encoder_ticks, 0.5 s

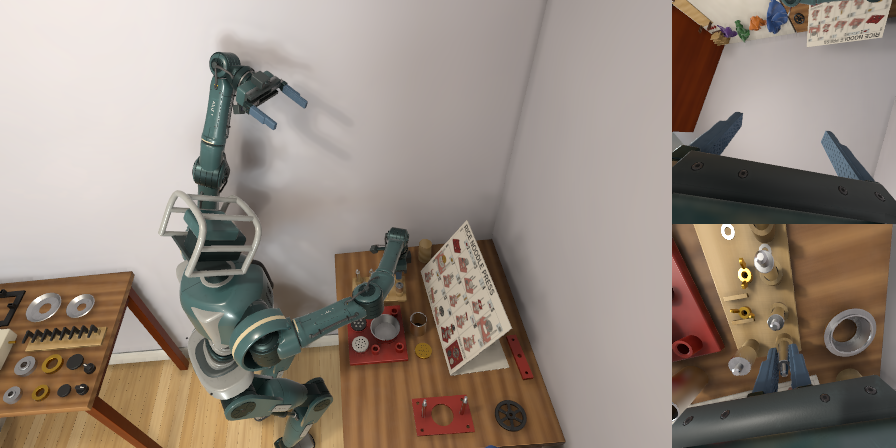R joints 88 11 -101 51 -84 80 -110, 599 -94 845, 0 0 -100, 51 86 0, 15. L joints 165 -12 128 24 113 106 155, 346 19 1596, 33 -86 -39, 91 40 -10, 110. Torso joints 341. Base. Camera -5 -880 2212, 30 61 -73, 84 -53 -10
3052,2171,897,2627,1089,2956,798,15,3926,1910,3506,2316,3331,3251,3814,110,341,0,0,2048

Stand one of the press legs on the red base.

3127,2216,923,2707,1113,3024,829,0,3926,1910,3506,2316,3331,3251,3814,110,341,0,0,2048
